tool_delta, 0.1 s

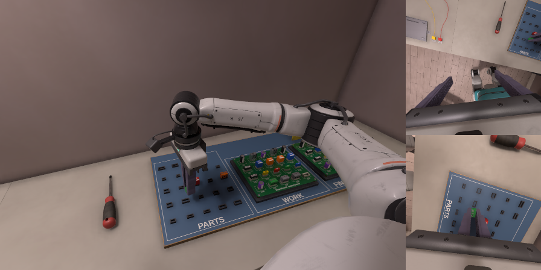R -39 453 388, -1 100 0, -45 -1 89, 13. L -285 132 31, 0 100 0, 74 0 67, 128. Base. Head -42 34. Camera 526, 0 57 82, 100 0 0

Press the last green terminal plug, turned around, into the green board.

R465491491501500467487 L500500500 B500500500 E500500
